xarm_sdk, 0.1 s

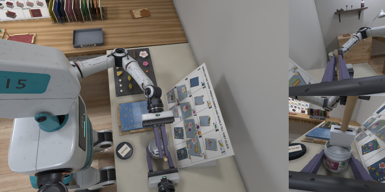R 443 -103 18, 2 95 -31, 100 -2 0, 78. L 443 -164 181, -2 -98 -19, -100 2 0, 11. Base. Camera 319 -290 898, 12 48 -87, 98 -18 3
right.set_servo_cartesian([443.0, -102.5, 17.6, 179.7, -72.1, 89.1])
right.set_gripper_position(515)
left.set_servo_cartesian([442.8, -164.2, 181.4, 179.0, -79.0, -90.2])
left.set_gripper_position(71)
base.move(0.0, 0.0, 0.0)

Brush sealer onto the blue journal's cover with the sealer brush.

right.set_servo_cartesian([442.9, -102.8, 17.3, 179.9, -72.0, 88.9])
right.set_gripper_position(455)
left.set_servo_cartesian([433.2, -154.1, 200.7, 179.7, -77.4, -90.8])
left.set_gripper_position(0)
